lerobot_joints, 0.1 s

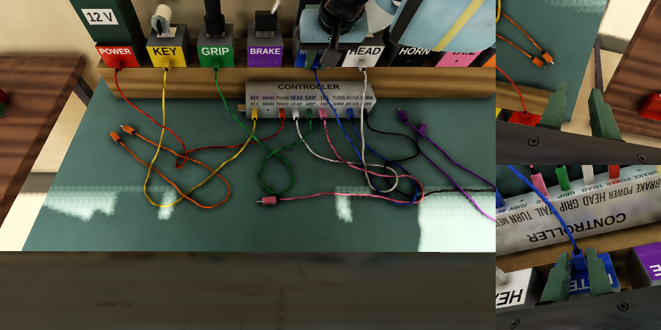R joints 122 29 -91 84 76 -80 57, 643 -149 127, 33 0 -94, 0 100 0, 20. L joints 112 83 -65 124 88 -91 40, 441 402 200, 31 -1 -95, 1 100 -1, 27. Torso joints 376. Base. Head 0 60. Camera 192 0 461, 50 0 -87, 0 -100 0
{"right_j1.pos": 121.9, "right_j2.pos": 28.6, "right_j3.pos": -91.2, "right_j4.pos": 84.1, "right_j5.pos": 76.5, "right_j6.pos": -79.5, "right_j7.pos": 56.6, "right_grip.pos": 18, "left_j1.pos": 112.5, "left_j2.pos": 83.3, "left_j3.pos": -65.2, "left_j4.pos": 124.1, "left_j5.pos": 88.2, "left_j6.pos": -91.1, "left_j7.pos": 39.6, "left_grip.pos": 25, "t1.pos": 376.0, "forward.pos": 0.0, "left.pos": 0.0, "turn_left.pos": 0.0, "pan.pos": 0.1, "tilt.pos": 60.2}

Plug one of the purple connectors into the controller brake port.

{"right_j1.pos": 122.7, "right_j2.pos": 29.1, "right_j3.pos": -90.7, "right_j4.pos": 85.3, "right_j5.pos": 76.9, "right_j6.pos": -80.6, "right_j7.pos": 57.1, "right_grip.pos": 18, "left_j1.pos": 112.5, "left_j2.pos": 83.4, "left_j3.pos": -65.2, "left_j4.pos": 124.2, "left_j5.pos": 88.2, "left_j6.pos": -91.1, "left_j7.pos": 39.6, "left_grip.pos": 25, "t1.pos": 376.0, "forward.pos": 0.1, "left.pos": 0.0, "turn_left.pos": 0.0, "pan.pos": 0.2, "tilt.pos": 60.2}
